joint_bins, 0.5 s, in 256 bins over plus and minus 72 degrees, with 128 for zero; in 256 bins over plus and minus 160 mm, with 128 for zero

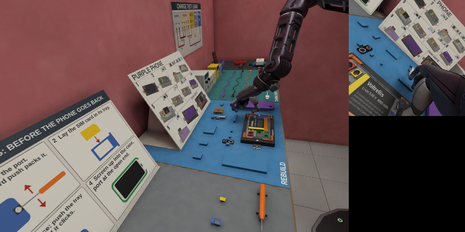R joints 26 114 -81 121 21 -41 124, 237 -529 842, 0 0 -100, 50 -86 0, 32, tips 12 9 91, 13 70 92, 5 36 62, -8 33 53, -18 33 49. Torso joints 637. Base. Camera 828 -134 1201, -49 -75 -45, -79 60 -12

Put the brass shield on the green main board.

117 123 132 90 144 160 112 99 128 129 128 128 127 128 128 128 128 127 129 129 128 128 129 128 128 128 128
